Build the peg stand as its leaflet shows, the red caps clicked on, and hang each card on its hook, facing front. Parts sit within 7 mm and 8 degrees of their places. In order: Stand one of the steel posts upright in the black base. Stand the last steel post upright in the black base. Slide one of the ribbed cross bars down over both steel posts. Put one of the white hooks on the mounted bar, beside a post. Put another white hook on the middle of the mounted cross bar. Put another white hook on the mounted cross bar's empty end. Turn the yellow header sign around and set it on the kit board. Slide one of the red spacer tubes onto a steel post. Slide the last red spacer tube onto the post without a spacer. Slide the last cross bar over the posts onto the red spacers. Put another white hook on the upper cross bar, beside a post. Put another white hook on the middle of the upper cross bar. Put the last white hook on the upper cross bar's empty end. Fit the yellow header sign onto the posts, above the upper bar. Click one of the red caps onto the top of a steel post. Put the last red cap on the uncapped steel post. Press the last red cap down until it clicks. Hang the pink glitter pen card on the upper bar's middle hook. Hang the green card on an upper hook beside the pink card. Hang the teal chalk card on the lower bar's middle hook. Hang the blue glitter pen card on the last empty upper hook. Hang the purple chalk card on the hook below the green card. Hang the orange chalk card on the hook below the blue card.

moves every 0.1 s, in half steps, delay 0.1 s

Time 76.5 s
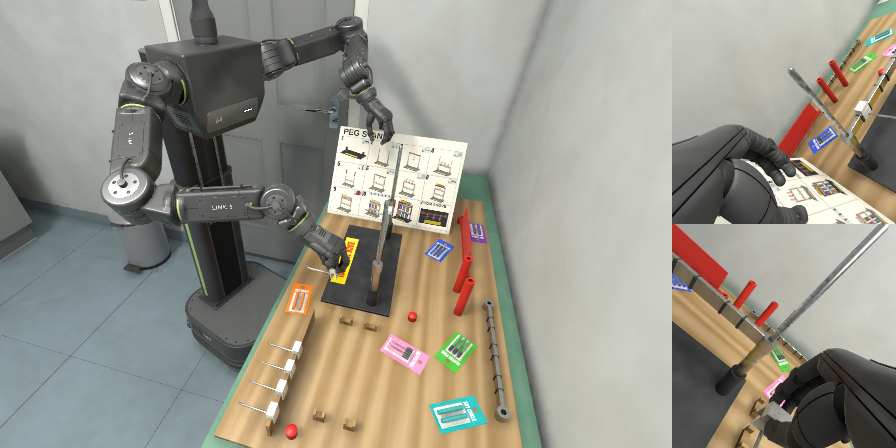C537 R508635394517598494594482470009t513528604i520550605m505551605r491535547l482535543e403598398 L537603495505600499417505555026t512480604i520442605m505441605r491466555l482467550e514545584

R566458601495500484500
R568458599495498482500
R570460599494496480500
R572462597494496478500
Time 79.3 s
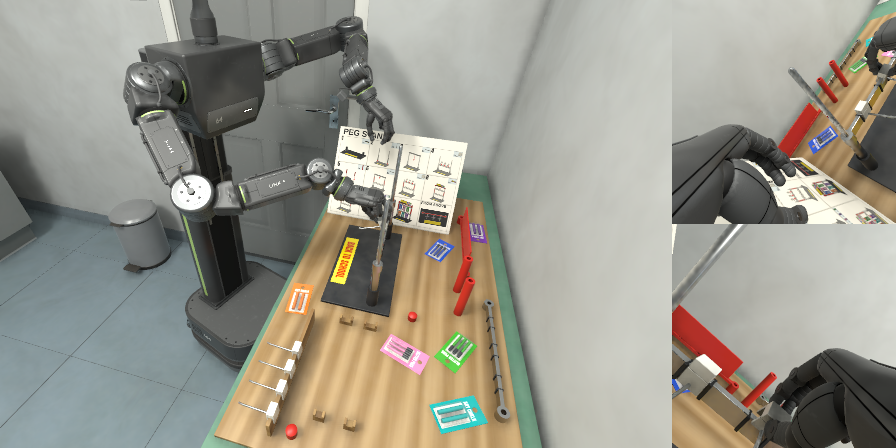C537 R536630429546588488585452479009t513528604i520550605m505550605r491535547l482535543e424609415 L537603495505600499417505555026t512480604i520442605m505441605r491466555l482467550e514545584

R510498497505500516500
R512494497508500529500
R512494497509500539500
R512494497509500541500
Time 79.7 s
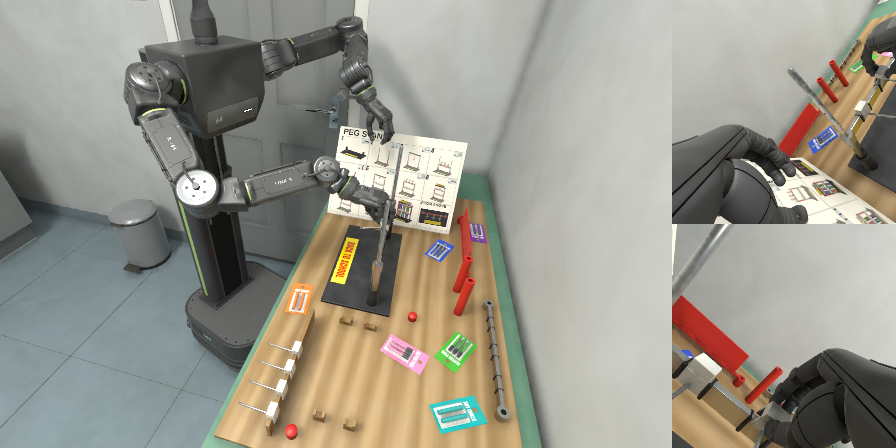C537 R538630429534594491591465477009t513528604i520550605m505551605r491535547l482535543e430604415 L537603495505600499417505555026t512480604i520442605m505441605r491466555l482467550e514545584

R510498497509500539500
R508500497509500535500
R506504500508500531500
R504506498508500527500
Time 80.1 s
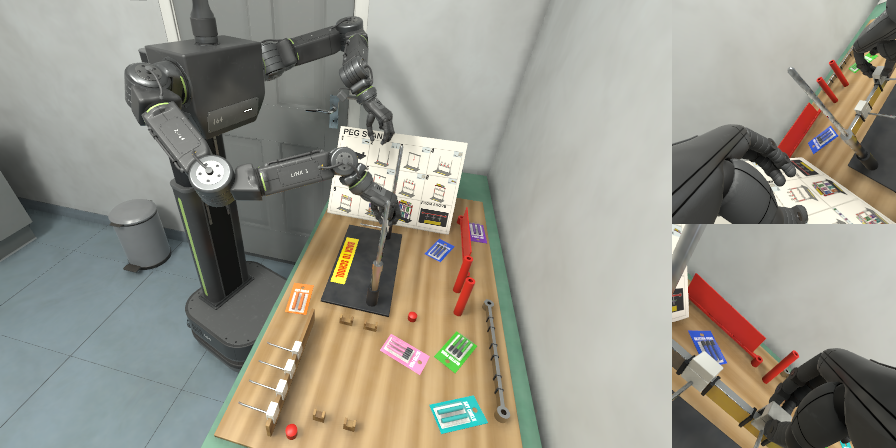C537 R539631429512599496596487476009t513528604i520550605m505550605r491535547l482535543e438597417 L537603495505600499417505555026t512480604i520442605m505441605r491466555l482467550e514545584

R502510498506500522500
R500510498
R498512500503500508500
R498510500t501515495i499491497m499492497r500501500
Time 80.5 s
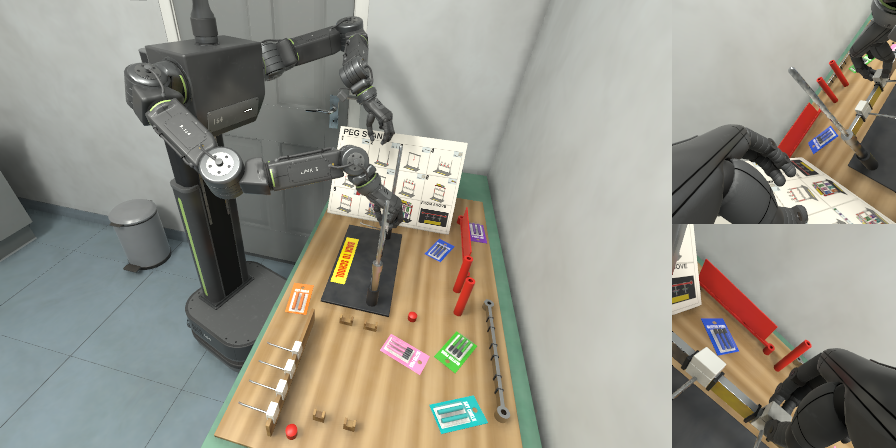C537 R540633429503600499597497476009t513528604i520550605m505551605r491535547l482535543e441594419 L537603495505600499417505555026t512480604i520442605m505441605r491466555l482467550e514545584

R496506500500500502500
hold
hold
hold
R498500498t501512496i499493498m500494497
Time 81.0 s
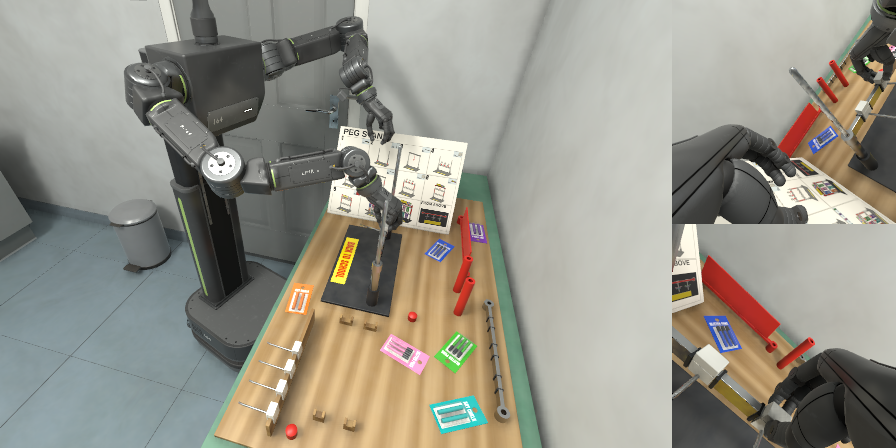C537 R540634429501600499597499476010t512528604i521551605m505551605r491536547l482535543e442594420 L537603495505600498417505555026t512480604i520442605m505441605r491466555l482467550e514545584

Rt500505499i500498499m500498499
Rt500499500i500501500m500501500
Rt500499500i500501500m500501500
Rt500498500i500502500m500502500
Rt500498500i500502500m500502500
R496498500t500495500i500506500m500505500r500500501l500500501
Rt500496500i499505500r500499504l500499503
Ri499503500r500499503
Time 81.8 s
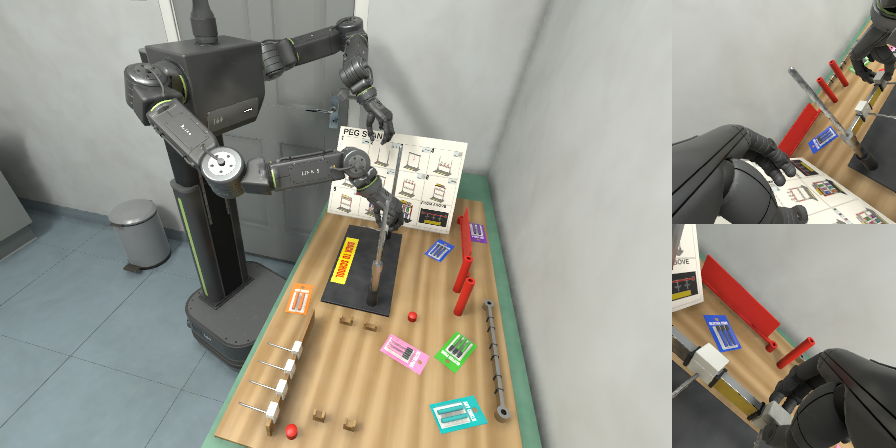C537 R540634429501600499597499476019t512523604i521555606m505555605r491536548l482535543e442595420 L537603495505600499417505555026t512480604i520442605m505441605r491466555l482467550e514545584

Rr500498505l501498504
Rt500499500i500501500m500502500r500500503l500500503
R496484500t500496500i500503500m500504500r500501503
R496466500r500500502l500500501
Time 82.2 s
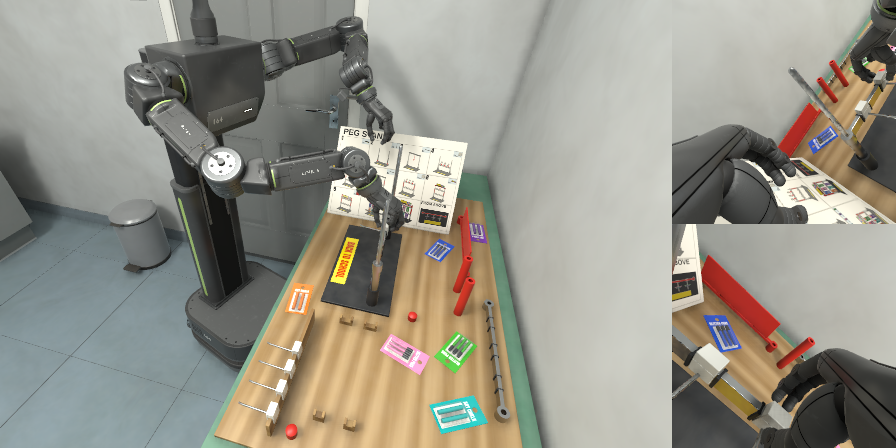C537 R540634429501600499597499476024t512521604i520558606m505558605r492534553l482533548e442594420 L537603495505600498417505555026t512480604i520442605m505441605r491466555l482467550e514545584

R492442499l500500501
R483430493e496470478
R452442478500500498500r500500501l500500501e466484454
R417468458r500500501e431502433
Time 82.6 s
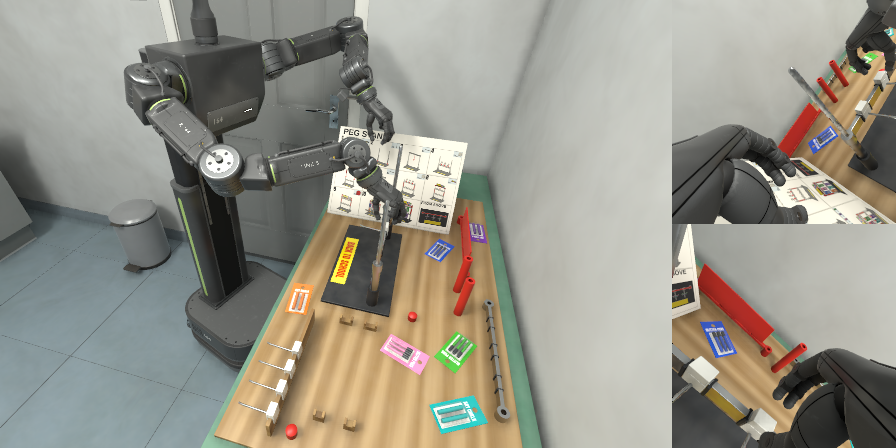C537 R538625428502600499597498476030t512518604i520560606m505561605r492534554l481534549e440591416 L537603495505600498417505555026t512480604i520442605m505441605r491466555l482467550e514545584

R391496438500502496500
R384512427500502496500l501500501
R387520418
R395524412500502498500
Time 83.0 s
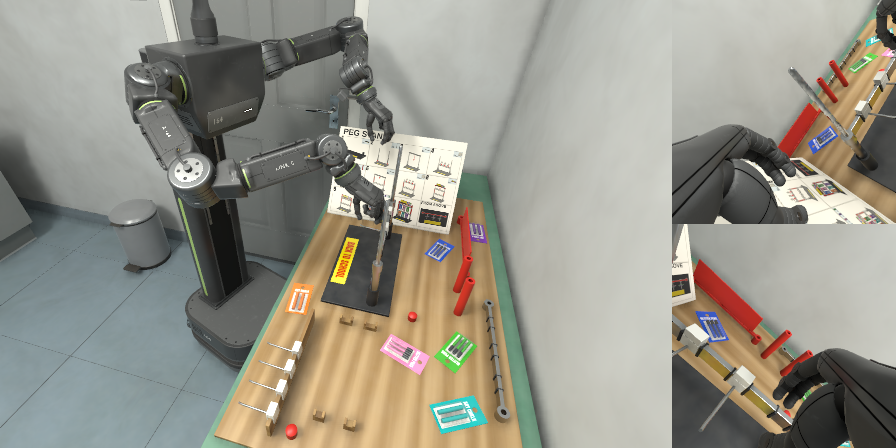C537 R524623420504600498597496475030t512518604i520560606m505561605r492534555l482533549e427594406 L537603495505600498417505555026t512480604i520442605m505441605r491466555l482467550e514545584

R402526403l500499500
R410524397
R417524390
R425522385e422482474
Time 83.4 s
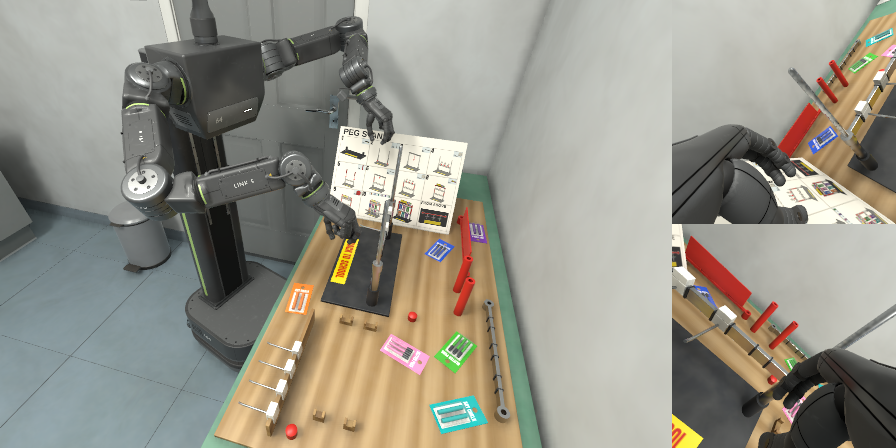C537 R506628401505600498597494474030t512518604i520560606m505561605r492534555l482533550e405595397 L537603495505600498417505555026t512480604i520442605m505441605r491466555l482467550e514545584

R433524381e436480479
R439524378500500502500
R445528378
R451532377500500502500
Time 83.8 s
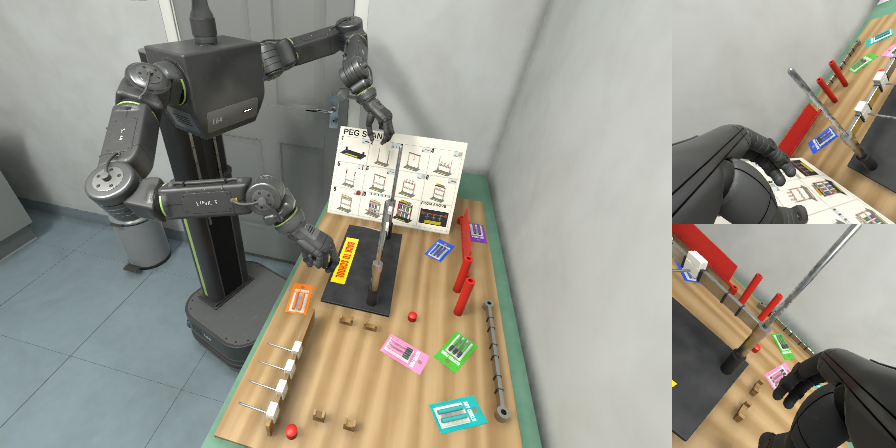C537 R495632381505600499597495475030t512518604i520560606m505561605r492534555l482533550e395592394 L537603495505600499417505555026t512480604i520442605m505441605r491466555l482467550e514545584

R457542381500500502500
R463552388500500502500
R473560408500500502500
R483564433
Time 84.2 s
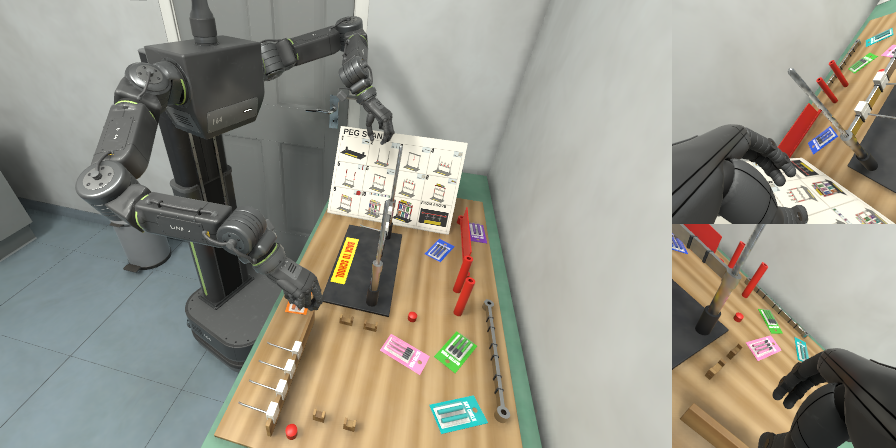C537 R488640361503600500597497475030t512518604i520560606m505561605r492534555l482533550e395593394 L537603495505600499417505555026t512480604i520442605m505441605r491466555l482467550e514545584

R491558461
R494548480
R498532494
hold
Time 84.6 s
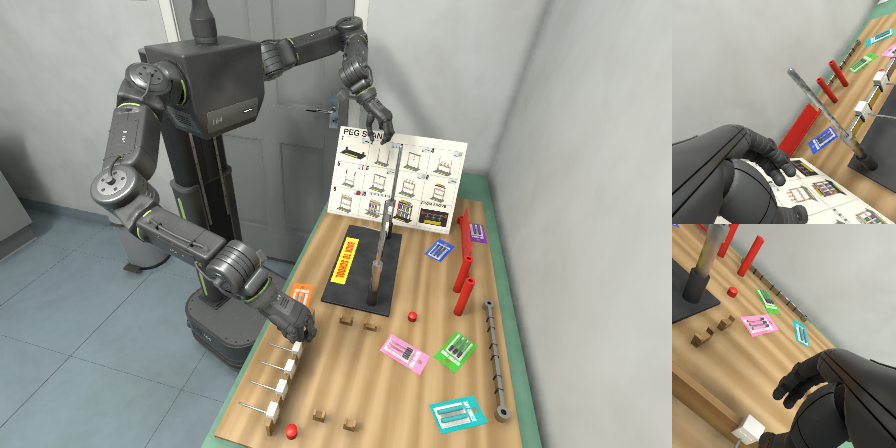C537 R486650353503600500597497475030t512518604i520560606m505561605r492534555l482533550e399595396 L537603495505600499417505555026t512480604i520442605m505441605r491466555l482467550e514545584

hold
hold
hold
hold
hold
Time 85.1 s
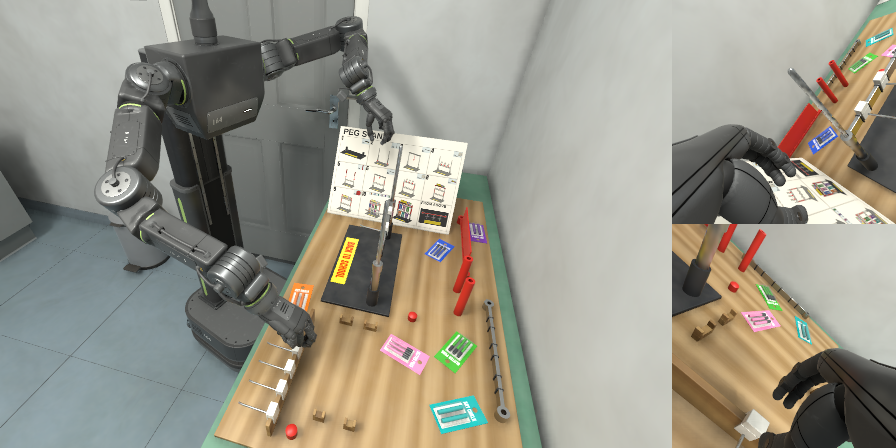C537 R486651353503600499597497475030t512518604i520560606m505561605r492534555l482533550e400596396 L537603495505600499417505555026t512480604i520442605m505441605r491466555l482467550e514545584

hold
R500496504
hold
R500498504
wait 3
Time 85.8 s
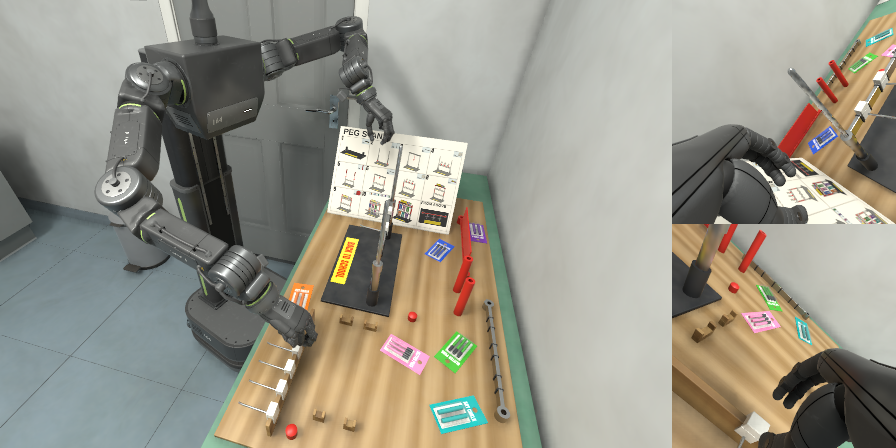C537 R487651353503600499597497475030t512518604i520560606m505561605r492534555l482533550e400596396 L537603495505600499417505555026t512480604i520442605m505441605r491466555l482467550e514545584

R498512502t500502500i500498500m500497500
R498528502t501504499i500497499m500498499
R498536504t501509499i500495499m500496499r500500498l500501499
R498536502500500500500t500501500i500499500m500499500r500499500l501500500
R498530502t500505499i500497499m500497499r500500499l501500499
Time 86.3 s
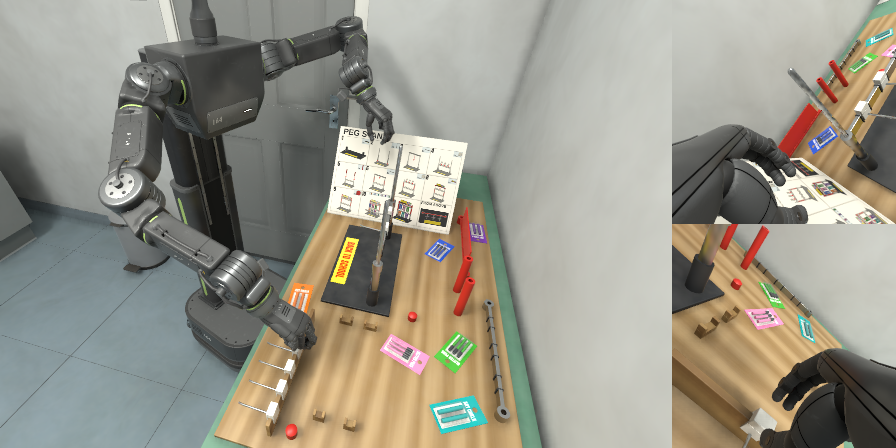C537 R487656353503600500597497475021t513523604i520556605m505558605r492534554l482533549e401598397 L537603495505600499417505555026t512480604i520442605m505441605r491466555l482467550e514545584

R498522502t500497501i500502501m500501501r500500501l500500501
R498512502
Ri500502501
hold
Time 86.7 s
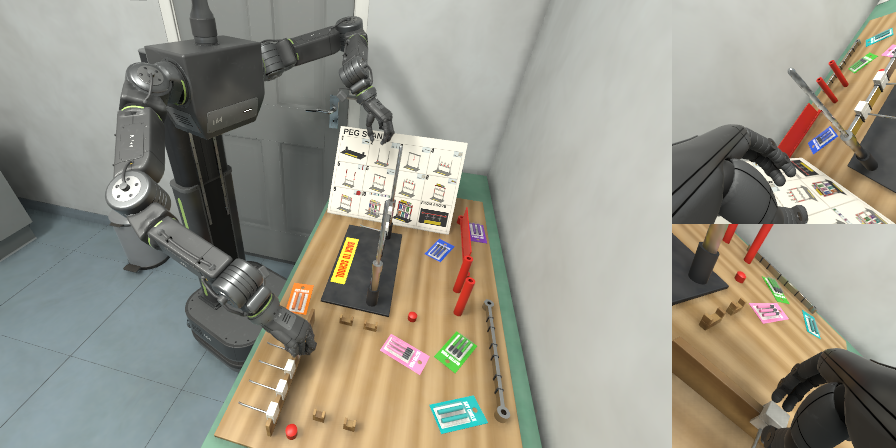C537 R487659353503600500597497475023t513522604i520558606m505558605r492534555l482533550e402599398 L537603495505600499417505555026t512480604i520442605m505441605r491466555l482467550e514545584

Rt500503500i500496500m500497500
Rt500506500i500494500m500494500
Ri500494500
Rt500505500i500493500m500494500
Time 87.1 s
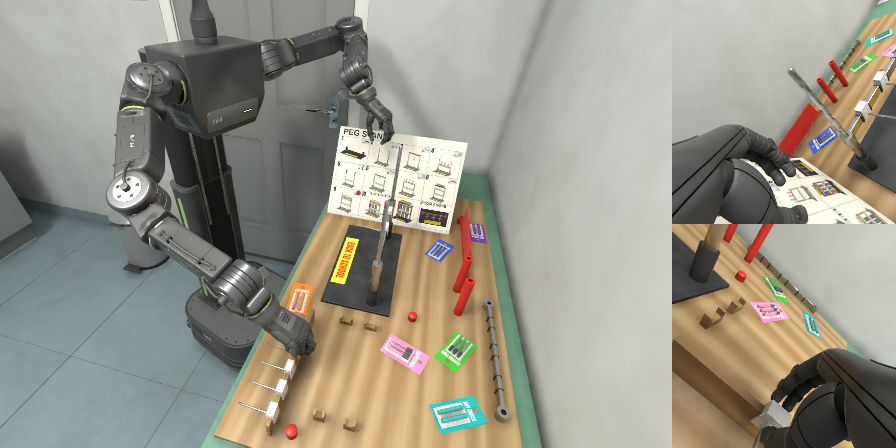C537 R487660353503600500597497475019t513524605i520555606m505556606r492534555l482533550e402599398 L537603495505600499417505555026t512480604i520442605m505441605r491466555l482467550e514545584

Rt500505500i500493500m500494500
Rt500505500i500498499m500498499
Rt500506498i499495498m500497498l501500499
Rt501512496i498492497m500494497r500500498l501500498
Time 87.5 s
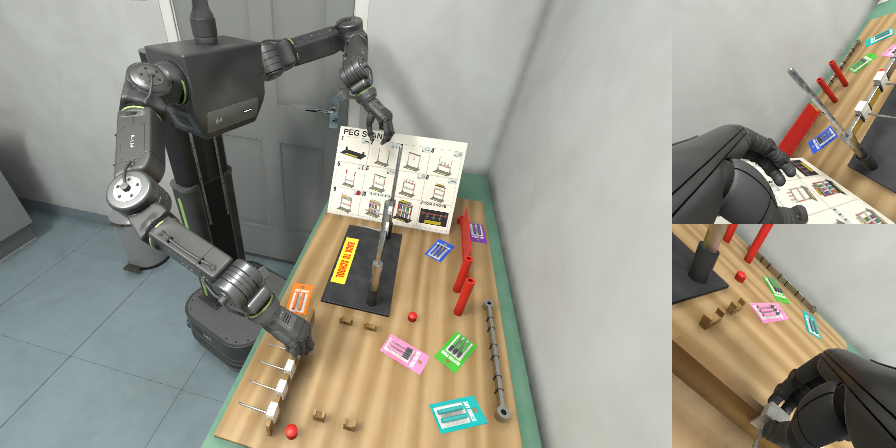C537 R487659353503600500597497475011t513527605i521551607m505551606r492534555l482533550e403599398 L537603495505600499417505555026t512480604i520442605m505441605r491466555l482467550e514545584

Rt501516493i498489496m500491496
Rr500500498l500500498
Rr500500498l500500498
Rr500500498
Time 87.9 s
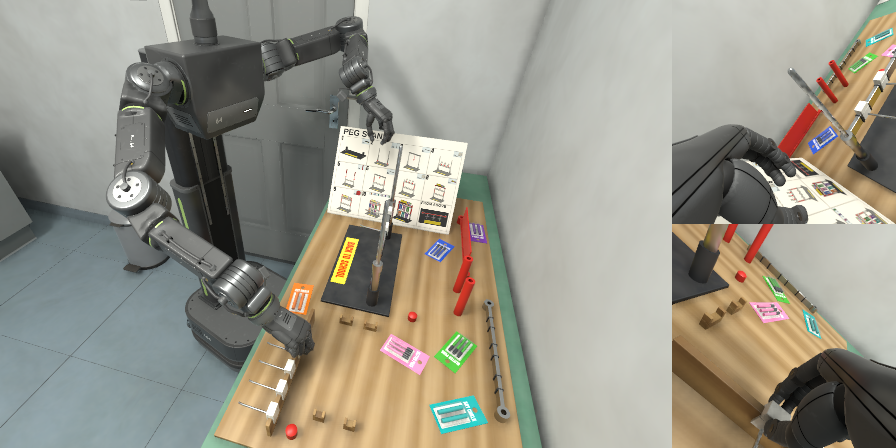C537 R487660353503600500597497475009t513529604i520551606m506551605r492534553l482533548e403599398 L537603495505600499417505555026t512480604i520442605m505441605r491466555l482467550e514545584

Rr500500498l501500498
hold
Rt502515495r500500498l500500498
R498490502
R498474502
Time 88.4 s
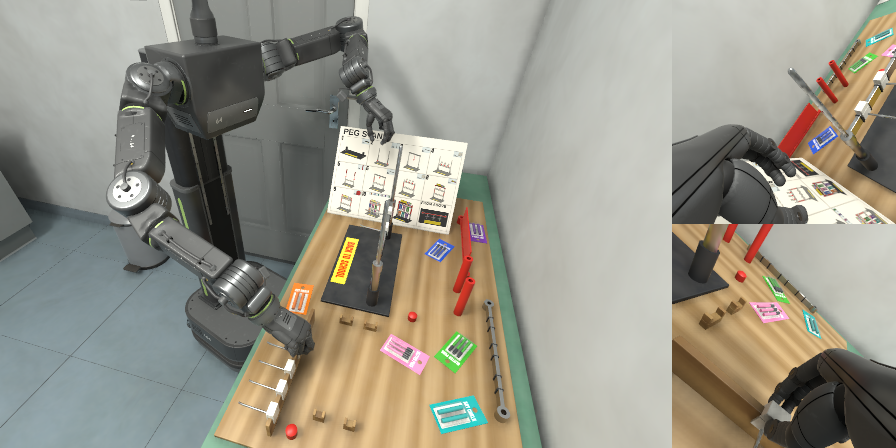C537 R487660353503600500597497475009t513529604i520550606m506551605r492534550l482533545e402599398 L537603495505600499417505555026t512480604i520442605m505441605r491466555l482467550e514545584

R499452510r500501498l500501498
R502432524e473472482
R510426551500502496500
R521432585497502490500
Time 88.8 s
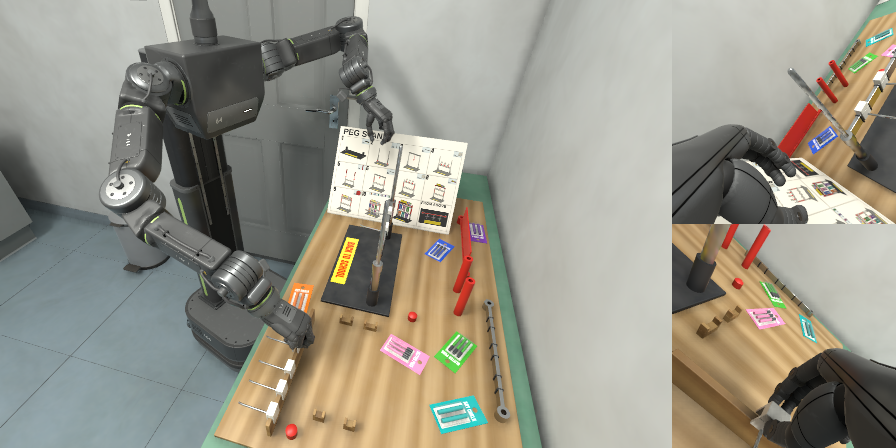C537 R487652356503600499597497475009t513528604i520550606m506550605r492535548l482534543e398595396 L537603495505600499417505555026t512480604i520442605m505441605r491466555l482467550e514545584

R530444610495502486500i498491497m499493497r500501499l500501499
R538454625495502482500
R544460629495502482500
R552462626494502480500
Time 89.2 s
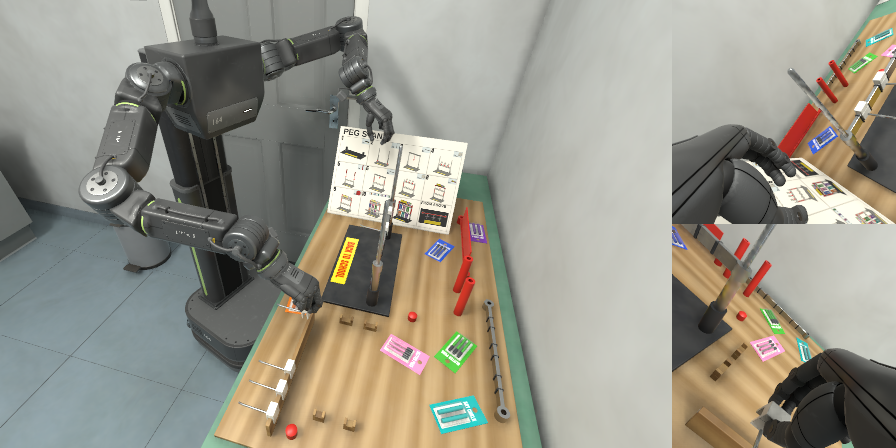C537 R493642373510599496596489474009t513528604i520550606m505550605r492535547l482535542e392596395 L537603495505600499417505555026t512480604i520442605m505441605r491466555l482467550e514545584

R559460622494500480500
R567458615494500478500
R574454609494500478500
R582452600494500476500
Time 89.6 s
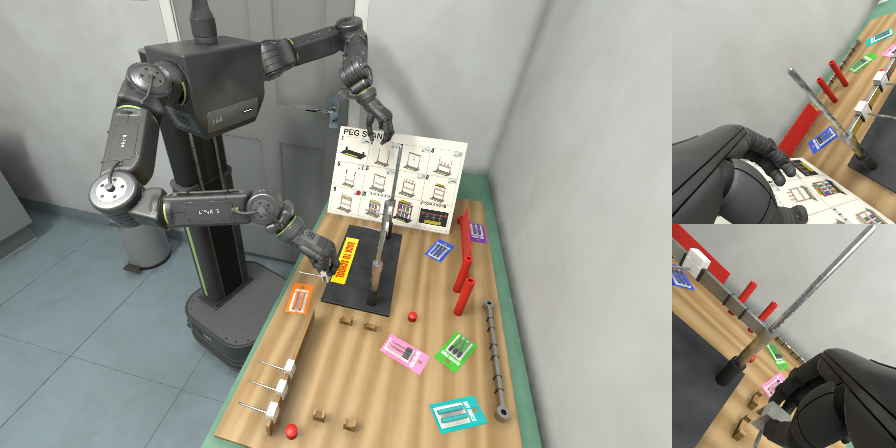C537 R504636393522597492594477474009t513528604i520550606m505550605r492535547l482535542e398602399 L537603495505600499417505555026t512480604i520442605m505441605r491466555l482467550e514545584

R591448585494498476500
R598448571496496476500e585512534
R596456553496496478500
R589472535496496478500
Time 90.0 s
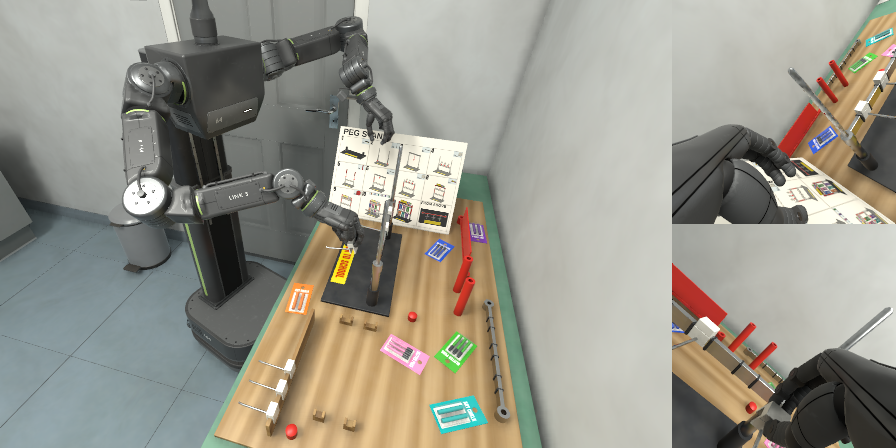C537 R518628406533594490590466475009t513528604i520550606m505550605r492535547l482535542e408605403 L537603495505600499417505555026t512480604i520442605m505441605r491466555l482467550e514545584

R566494519497496482500
R537516507
R512524501
hold
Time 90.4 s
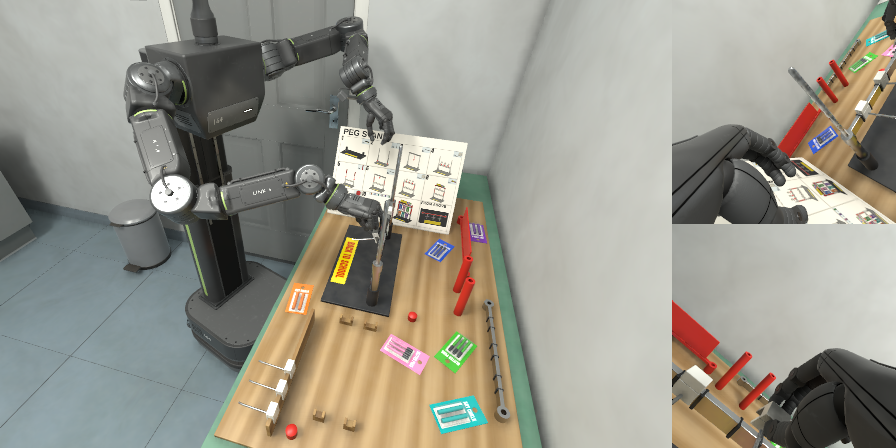C537 R531626411542590489587456478009t513528604i520550606m505550605r492535547l482535542e418606408 L537603495505600499417505555026t512480604i520442605m505441605r491466555l482467550e514545584

hold
R496502498500500498500
hold
hold
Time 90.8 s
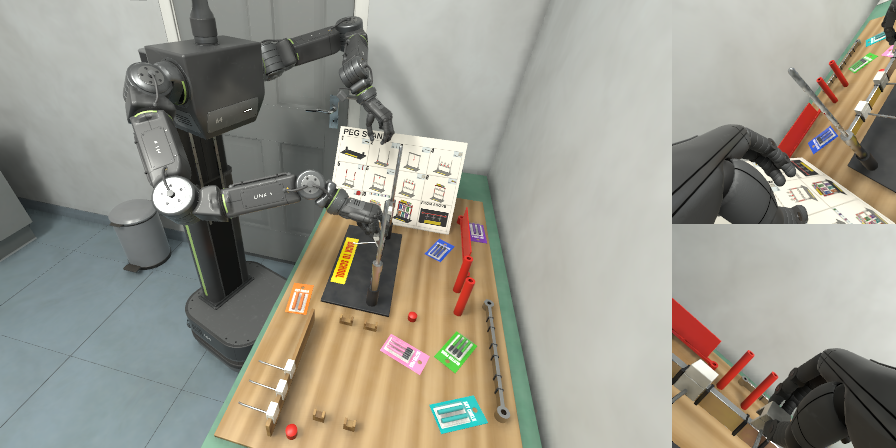C537 R531628411543589489587455478009t513528604i520550606m505550605r492535547l482535542e417607409 L537603495505600499417505555026t512480604i520442605m505441605r491466555l482467550e514545584

hold
R498502500500498496500
R498506498500494494500
R498510498
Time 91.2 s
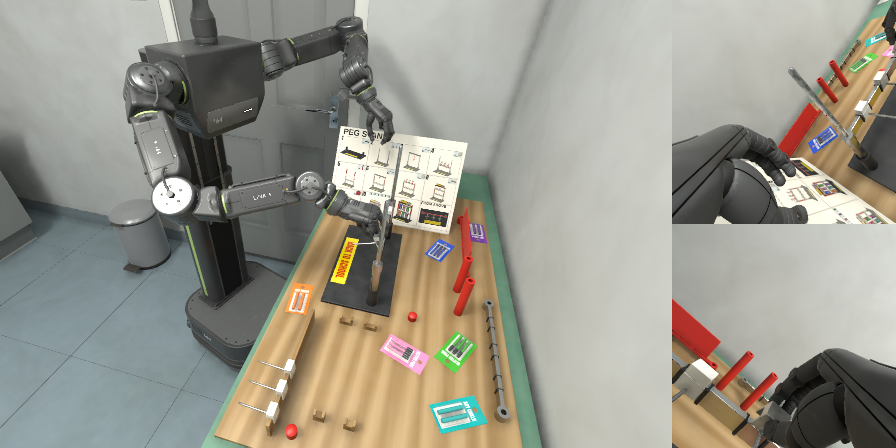C537 R531629411545589489586454478009t513528604i520550606m505550605r492535547l482535542e417608409 L537603495505600499417505555026t512480604i520442605m505441605r491466555l482467550e514545584

R498510498
R502506498
R506502498502500504500
R510498497505500516500
